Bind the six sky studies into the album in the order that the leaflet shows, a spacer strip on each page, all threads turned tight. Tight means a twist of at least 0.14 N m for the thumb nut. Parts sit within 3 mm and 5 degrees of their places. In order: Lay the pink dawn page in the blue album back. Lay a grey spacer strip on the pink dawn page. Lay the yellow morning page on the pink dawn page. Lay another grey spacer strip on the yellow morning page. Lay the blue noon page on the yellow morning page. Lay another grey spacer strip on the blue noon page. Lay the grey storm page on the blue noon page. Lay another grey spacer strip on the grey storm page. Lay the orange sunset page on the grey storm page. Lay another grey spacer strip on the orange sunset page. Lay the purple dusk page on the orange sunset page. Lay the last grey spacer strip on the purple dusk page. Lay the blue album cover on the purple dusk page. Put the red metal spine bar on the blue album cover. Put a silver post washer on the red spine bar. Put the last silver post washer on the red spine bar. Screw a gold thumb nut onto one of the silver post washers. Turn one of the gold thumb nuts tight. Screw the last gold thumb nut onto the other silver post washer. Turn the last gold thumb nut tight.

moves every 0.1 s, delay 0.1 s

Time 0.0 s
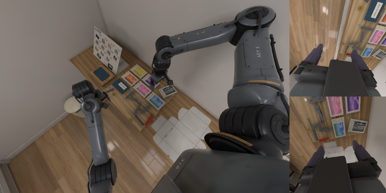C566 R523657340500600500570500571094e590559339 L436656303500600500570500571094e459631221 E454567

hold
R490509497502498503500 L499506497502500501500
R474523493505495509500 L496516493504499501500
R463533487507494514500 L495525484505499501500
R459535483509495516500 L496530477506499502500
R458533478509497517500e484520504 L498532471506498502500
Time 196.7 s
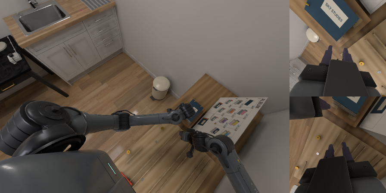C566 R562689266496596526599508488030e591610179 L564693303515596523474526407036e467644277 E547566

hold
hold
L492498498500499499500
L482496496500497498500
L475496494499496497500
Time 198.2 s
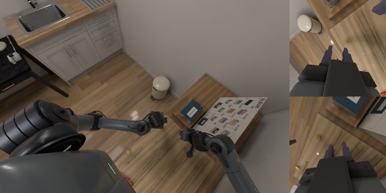C566 R562689266496596526599508488030e591609179 L527687287526595518498519402036e427650279 E547566

L482501459493493496500
L487502456492494496500
L492504451492494496500
L497504447491494497500
L501504446491494497500
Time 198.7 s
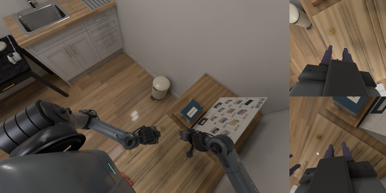C566 R562689266496596526599508488030e591609179 L518688261532594508513504401036e417648281 E547566

L505503443491494498500
L509501443490494498500
L512500442490494499500
L512501441490495500500
L513500446491495499500e520507463
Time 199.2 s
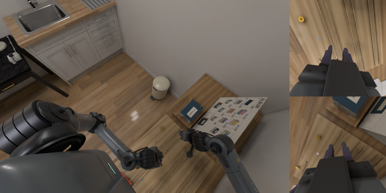C566 R562689266496596526599508488030e591609179 L521689233535594496523488403036e428650278 E547566

L513499448491495500500e515505459
L513499453492496500500e510502460
L511499457493496500500e506500461
L510498462493497500500e504499464
L508498469494498501500e502498470
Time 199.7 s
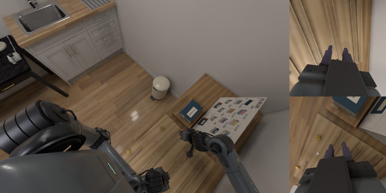C566 R562689266496596526599508488030e591610179 L527689205536592485532473409036e436652257 E547566

L505499483e501498483
L502499494499499500500
hold
hold
hold
R500495500e500496499 L500495500e498495499
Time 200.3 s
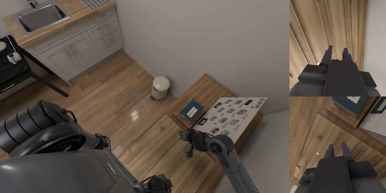C566 R562689266496596526599508488030e591610179 L530689197535592481534468412036e437652249 E547566

R500486500e500487499 L500487500e499487500
R501479500e501480499 L501479500e500481501
R502476499e501478499 L501476500e502479503
R501476499e501478499 L501476500e502479502
R502480499e500479499 L501480500e499479499
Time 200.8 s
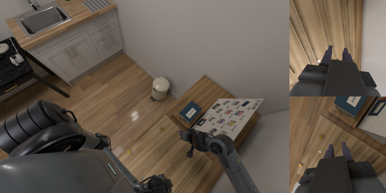C566 R563685267496596526599508488030e592607180 L530685198535592481534468412036e439649250 E547566

R502488499e499484499 L501487499e495482495
R501496499 Le496492496
hold
hold
hold
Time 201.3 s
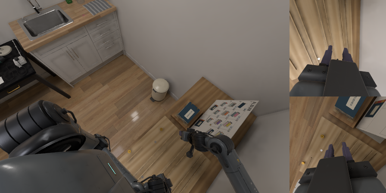C566 R565689266496596526599508488030e594610180 L533689197535592481535468412036e439651248 E547566

hold
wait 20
B500502500
B500510500
B500524500
B500537500
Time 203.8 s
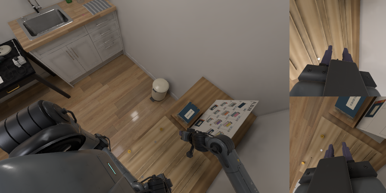C566 R565688266496596526599507488030e594609180 L533688197536591481535468412036e439651249 E547566

B500548500
B500556500
B500560500
B500560501
B500558501
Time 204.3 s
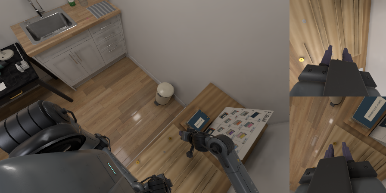C565 R561688269496596526599508488030e590609182 L529688200535592481535468412036e436651251 E547566

B500552500
B501542500
B501531500
B500518500
hold
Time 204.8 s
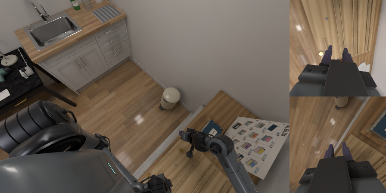C566 R560690269495596526599508490030e591611182 L528690199536592482536468412036e435653248 E547566

hold
hold
hold
hold
hold
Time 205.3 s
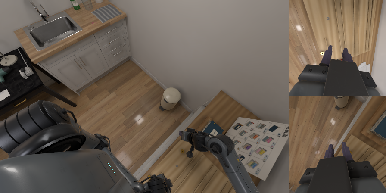C566 R561690267495596526599508490030e591611181 L530689198536592482536468412036e436653248 E547566

hold
hold
R500503508507505498500
R501505514514511497500
R504504512518516496500
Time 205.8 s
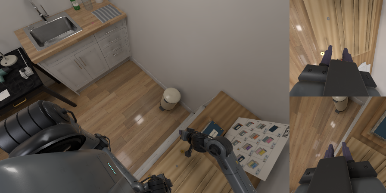C566 R561689271499594533598507483030e590610181 L529688200536592481535468412036e436651251 E547566

R508500510519520495500
R512496502519524496500
R517491493518527497500e495504464
R523488479516531498500e497499466
R527487470514533499500e497496470
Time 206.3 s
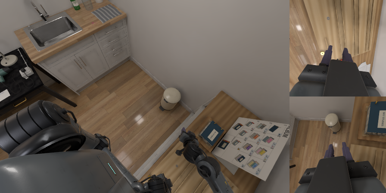C566 R567688273522580556586511451030e586616163 L529688200535592481535468412036e436651251 E547566

R530488457510535500500e498494473
R532488446507537502500e501490477
R532491437505537503500
R530494432503536504500
R525498430500532505500
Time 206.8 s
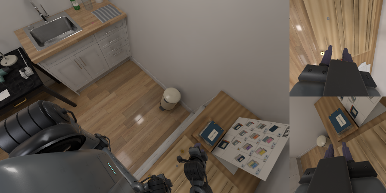C566 R584682244557572539532524408030e586611148 L529688200536592481535468412036e436651251 E547566

R520500432498528506500
R514502442498522505500
R510503453497515503500
R509503460497512502500
R507504457495511502500
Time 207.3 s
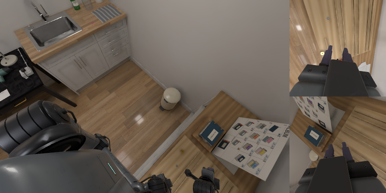C566 R591682215561578513492522403030e578608128 L529688200535592481535468412036e436651251 E547566

R504506452493509503500
R502508449492508503500e464510473
R498510445490506504500e460510475
R495511447488503505500
R491512451488500507500
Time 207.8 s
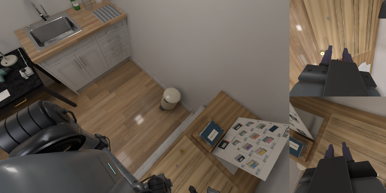C566 R591686186555583491475506403030e559612113 L529688200535592481535468412036e436651251 E547566

R487512459489497508500
R481513467491494510500
R478513476493492511500
R472514483495491512500
R470512492497490512500
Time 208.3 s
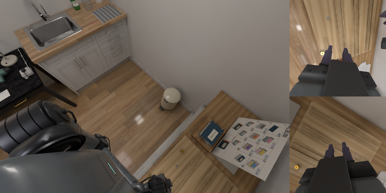C566 R583692168542589481483487402030e520620105 L529688200535592481535468412036e436651250 E547566

R466510498499490512500
R465508502500490512500
R465507504500490511500
R468505504500491510500
R470503503501493509500
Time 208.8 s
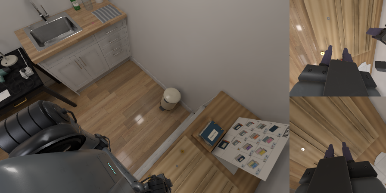C566 R565698167525596485506483402030e486624117 L529688200535592481535468412036e436651251 E547566

R476502503501495507500
R488501502
hold
hold
hold
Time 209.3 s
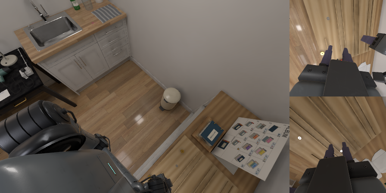C566 R555699167516598487516485402030e475623124 L529688200536592481535468412036e436651251 E547566

B500500498
B500499493
B501498485
B501498475
B501497466
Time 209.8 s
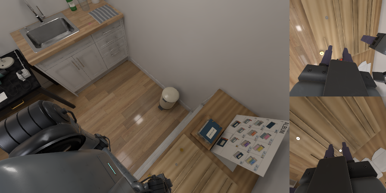C566 R556700165516598487516485402030e477625121 L530690197536592481535468412036e436653247 E547566

B502496458
B501495452
B501495445
B501494438
B501494433
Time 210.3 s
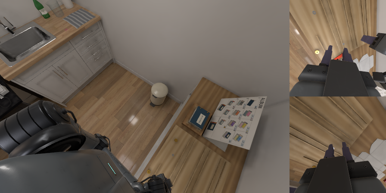C566 R557696163516598487513485402030e477621122 L531686196535592480532468411036e438649249 E547566

B501493429
B502493425
B503493421
B503493420
B503493420
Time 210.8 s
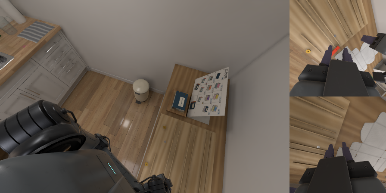C565 R556699163516598487512485402030e477623122 L531688196535592480532469411036e438651249 E547566

B503492420
B503492421
B503493424
B503494427
B503494430
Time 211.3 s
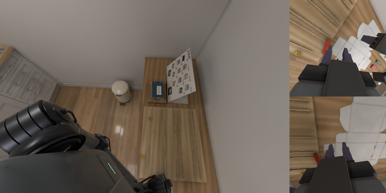C566 R558703167516598487513485402030e478627126 L533692200535592480532468411036e440655252 E547566

B502494435
B502494441
B502495447
B502496455
B502497462
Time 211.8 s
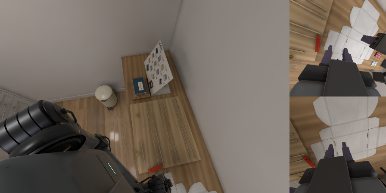C566 R559700164516598487514485402030e479624122 L533690196535592481533468411036e440653248 E547566

B501498470
B501498479
B501499488
hold
hold
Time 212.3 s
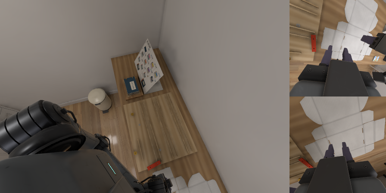C566 R557701165516598487516485402030e477625122 L531690197536592481535468412036e437653248 E547566

hold
hold
hold
L495512505502500502500
L489526511504499505500
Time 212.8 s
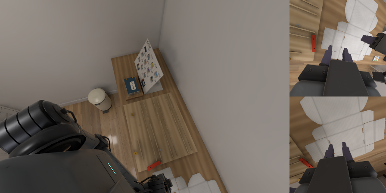C566 R557701165516598487516485402030e477625121 L530691198535592482535469412036e437653248 E547566

L483539518506499508500
L480546522508499511500
L479549523509498512500
L481547522509498511500
L483538518507499509500
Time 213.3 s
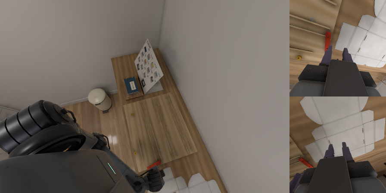C566 R557701165516598487516485402030e477625121 L521712207520598494541486410036e435654250 E547566

L488528513505499506500
L492517508503499504500
L496510505502500502500
L499504502501500501500
hold
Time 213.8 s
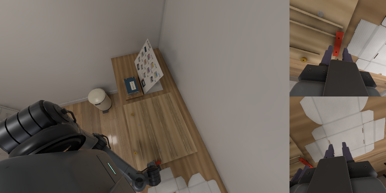C566 R557701165516598487516485402030e477625121 L515726214509600503543499410036e435654249 E547566

hold
L500500500
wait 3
L501509501
L502518502500500499500
L501517501
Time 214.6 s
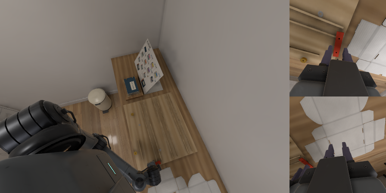C566 R557701166516598487516485402030e477625121 L516728214509600503543499410036e435653248 E547566

L500512500
L501508500
L501506500
hold
hold
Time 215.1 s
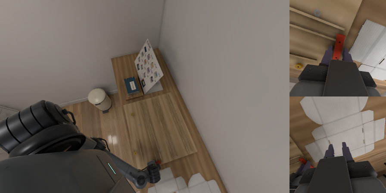C566 R557701165516598487516485402030e477625121 L516734214510599503543498410036e434653244 E547566

L500500500500500500478
hold
hold
hold
hold
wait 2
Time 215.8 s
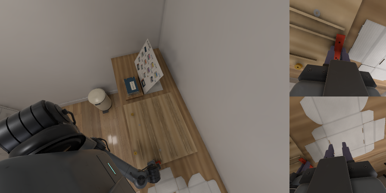C566 R557701165516598487516485402030e477625121 L516734214510599503543498410023e434653244 E547566

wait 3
L500491500
L499481501
L497474509
L494472519
L489479536500501501500
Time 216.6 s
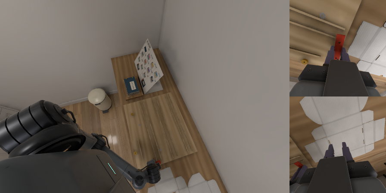C566 R557701165516598487516485402030e477625121 L515725217510599503543498410023e434654249 E547566

L484489551
L482495559500501501500
L481495560500502502500
L482495561500502501500
L483495562500502501500
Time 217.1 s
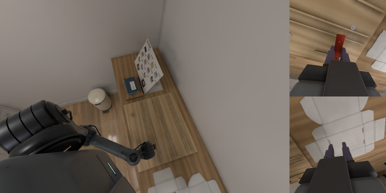C566 R557701166516598488516485402030e477625122 L507720242508600502541498409023e419653260 E547566

L482496562
L482495562500502501500
L482495562500502501500
L482495562501502501500
L482495562501502502500
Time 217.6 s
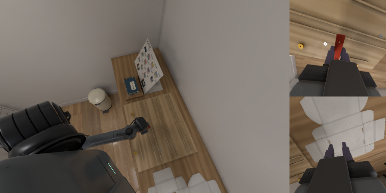C566 R557701165516598487516485402030e477625121 L496717280507600501537498407023e410650248 E547566

L482495562
L483495562500501501500
L482495561500502501500
L482494562500502502500
L482494562500502502500
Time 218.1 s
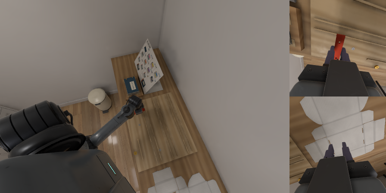C566 R557701165516598487516485402030e477625121 L486714314504600500534499406023e424652244 E547566

L483494562
L483495561501501501500
L482495562501502502500
L481495562
L482495562500501501500
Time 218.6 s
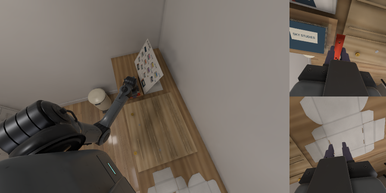C566 R557701165516598487516485402030e477625121 L476711348501600500531499405023e438654263 E547566

L482497561500502501500
L482498560
L483499557501501501500
L487501546
L490503532
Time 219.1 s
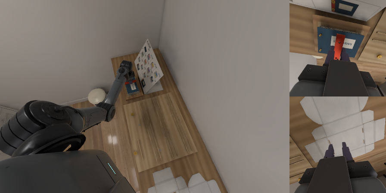C566 R557701166516598488516485402030e477625121 L466710381500600499528499404023e444648291 E547566

L494505518
L497506508
L500504503
hold
hold
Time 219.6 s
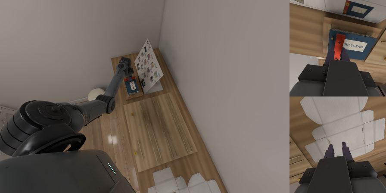C566 R557701165516598487516485402030e477625121 L464713388500600500528500404023e444643301 E547566

hold
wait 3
L497501507
L495501514
L496499515500500499500
L498500509
